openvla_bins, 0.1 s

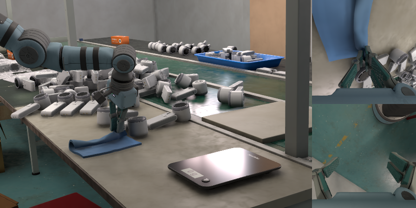R -327 193 566, 6 97 23, 29 -24 93, 120. L -109 64 1371, -11 79 60, -58 -54 61, 5. Camera 1163, -6 -97 -23

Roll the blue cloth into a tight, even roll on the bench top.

128 128 128 128 128 128 255 128 128 128 128 128 128 14
